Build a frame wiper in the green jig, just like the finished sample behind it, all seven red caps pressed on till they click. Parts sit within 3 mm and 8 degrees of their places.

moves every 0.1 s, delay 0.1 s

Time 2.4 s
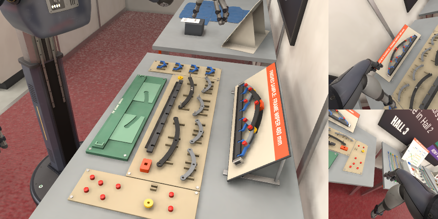C535 R400609375500600500580500440096t515488623i521606624m504606625r487607622l472604602e323603423 L542585518500600500420500560096t515512623i521394624m504394625r488393622l472396602e502584594

hold
B500500506
B500500521
L500500501 B500500539
R502499501 B500500552
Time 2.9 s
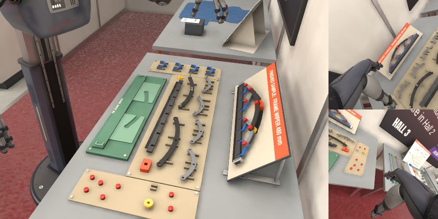C535 R409609375500600500583500444096t515488623i521606624m504606625r487607622l472604602e329603419 L542585527500600500417500556096t515512623i521394624m504394625r488393622l472396602e497584600

L501500503 B500500555
B500500549
B500500535
L499500498 B500500516
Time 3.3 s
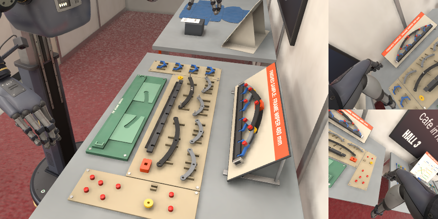C535 R429609380500600500590500456096t515488623i521606624m504606625r487607622l472604602e342603413 L540585548500600500410500544096t515512623i521394624m504394625r487393622l472396602e486584613

R498501499 L499500497
hold
hold
hold
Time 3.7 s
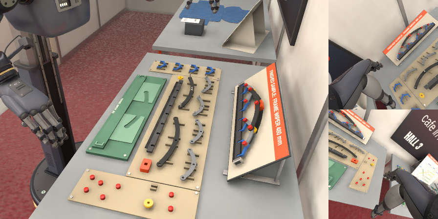C535 R430609380500600500591500457096t515488623i521606624m504606625r487607622l472604602e345603411 L539585549500600500410500543096t515512623i521394624m504394625r488393622l472396602e484584616

hold
hold
Li498500500m500512501r500507501l500501501
Li496500500m500543488r500533498l501518507
Li495500500m501559464r501561474l505549500
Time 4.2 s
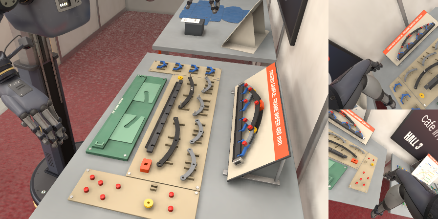C535 R430609380500600500590500457096t515488623i521606624m504606625r487607622l472604602e345603412 L539585549500600500410500543096t515512623i521394624m504396626r488395622l472396602e484584615

Lm502544455r502555453l507563474
Li498500500m502520465r500530451l505544454
Lr501507470l501516459
Lm500502493
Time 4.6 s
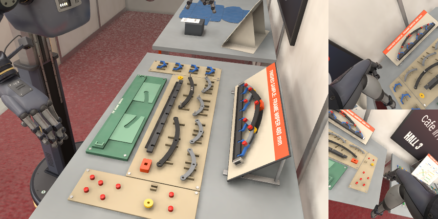C535 R430609380500600500590500457096t515488623i521606624m504606625r487607622l472604602e345603412 L539585550500600500410500543072t515512623i516396624m506455582r489459579l478461581e484584615

Lm500500495r501501496l501500496
Rm500499500 Lm500500497r500500498l501500498
Ri498500500m500488501r500494501l500499500
Ri496500500m500457488r500467498l502482507 Lr500500499
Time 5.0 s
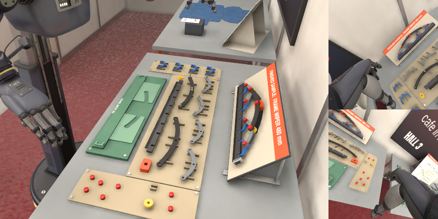C535 R430609380500600500590500457096t515488623i521606624m504606625r487607622l472604602e345603412 L539585549500600500410500543072t515512623i516394624m506456575r490460567l479461561e484584615

Ri495500500m502442464r502438474l505451500
Rm502456455r502444453l507437474
Ri498500500m502480465r503469452l505456455
Rl503484459
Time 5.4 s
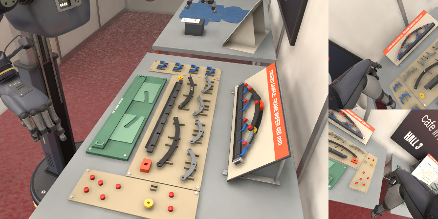C535 R430609380500600500590500457073t515488623i516605624m505548593r489546598l476555602e345603412 L539585549500600500410500543072t515512623i516394624m506456575r490460566l479461560e484584615

Rm500498493l500500480
Rm500499495l501500496
R504500502t500507501i500493501m500500497r500501496l501500497 L499502496t500493502i500507502
R511499505500499499500t500512501i500489501 L498505489500498500500t500488501i500511501
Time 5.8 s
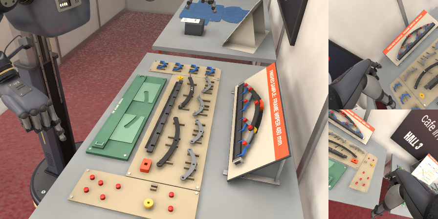C535 R430609380500600500590500457072t515488623i516605624m506543576r490539570l478539562e345603412 L539585550500600500410500543072t515512623i516394624m506456575r490460566l479461560e484584615

R523503509499497498500t500513501i500488501 L497513480500497500500t500489501i500512501
R536512514499496498500t500511498i499487492 L495526469500496500500t500490499i500512495
R545520517499495497500t500511492i500486487 L494538463500494500500t500491495i500512488
R548526518499495496500t501514483i501487483 L493544462500494500500t500489488i501513483
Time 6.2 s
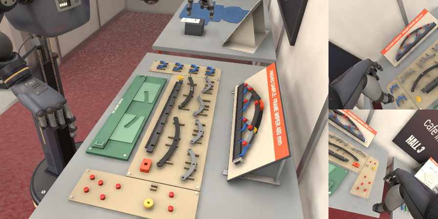C535 R440611384502600499592498461050t515502624i515590624m506544575r490540567l479539559e349603408 L538591541500600500408500539052t515500624i516409625m506456575r490460566l479461560e486588610

R548530519499495496500i501490489 L493546464500495500500t501488483i501510487
R547532520498495496500t500510490i500497495e531520509 L493547467500495500500t501490487i501510494
R545534519498495496500t499503496i500497499e531522513 L494549469500495499500t501488493i501510499
R544536518499495496500t500503499i500497500e529521516 L495551471499495499500t500490498i500505500
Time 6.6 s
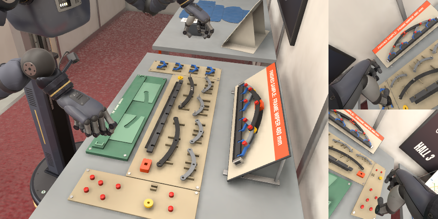C535 R461623392506600498594493468028t516517608i516575608m506544575r490540567l479539559e362609409 L535611525499600500405499531029t517485609i517425608m506456575r490460566l479461560e485599599

R542539516499495496500t500501499i500498499r500500499 L495553474499496500500t500496499i500504500
R540543514499496497500t501507498i501494498m500500498r500500497l500501498 L495554477500497500500
R534544512499497497500t500501500i500499500m501500500r500500499l500501500 L496553482500497499500t500501500
R527543509500497497500t501504499i501495499m500500498r500500499l500500499 L497549488t500499500
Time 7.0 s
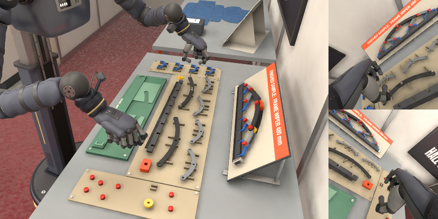C535 R479640399511599497596489475022t516521606i517572607m506544574r490540566l479539559e374617416 L533634513500600500403500525018t517477607i517432608m506456575r490460566l479461560e479609591

R518538506t500498501i499502501m500500501r500500501l500499501 L498540493500499500500t500497500
R510528503i500502501 L499528497t500498499i500503499m500500499l500500499
R505517501t500498501 L499517499t501498500i500500499m500500499
R501508501 L500507500m499500500
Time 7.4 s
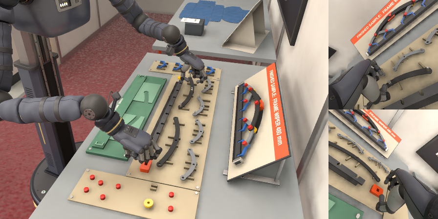C535 R488657402513599497597487477021t517522606i517572607m506544574r490540566l478539559e380621421 L533653510500600500403500523015t517475606i517433608m506456574r490460566l479461560e473615588

R500502500 Li500499500m500500501
L500500500
hold
hold
L500507500
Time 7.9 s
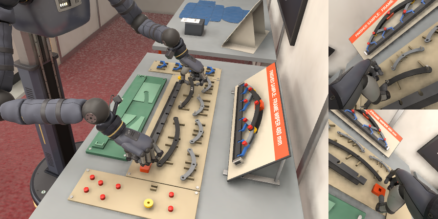C535 R488658402513599497596486477022t517521607i517572608m506544574r490540566l478539559e380621422 L533654510500600500403500523014t518474607i517432607m506457575r490460566l479461559e473615588

L500514500
L500516501
L500514500
L500512500
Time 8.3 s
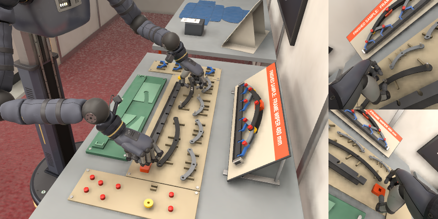C535 R488658402513599497596486477022t517521607i517572608m506544574r490540566l478539559e380621422 L533659510500600500403500523014t518474607i517432607m506457575r490460566l479461559e471616587

L500509500t500496500i500504501
L500506500t500495500
Li501505500
Li501506500
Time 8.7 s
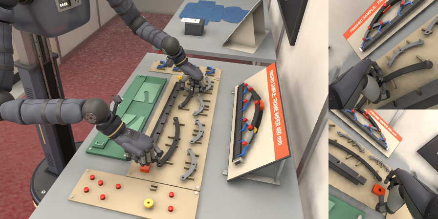C535 R488658402513599497596486477022t517521607i517572608m506544574r490540566l478539559e380621422 L533663510500600500403500523010t518471607i517435608m506457575r490460566l479461559e471617587

Lt500503500i501506500
Li501505500
Lt500501499i500501498
Lt500496499i500502498m500500498r500500498l500499499
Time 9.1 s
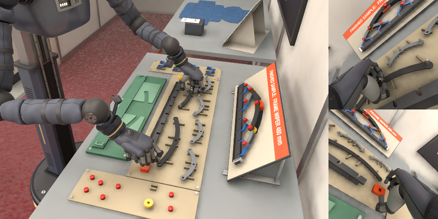C535 R488658402513599497596486477022t517521607i517572608m506544574r490540566l478539559e380621422 L533663510500600500403500523008t518472607i519441609m506457575r490460566l479461559e471617587

Lt500494498i500503498m500500497r500500497l501499498
Lm500500497r500500497l501500497
L500501500t500495498i501506498m500500497r500500497l501500497
L500500500i501507497m500500497r500500497
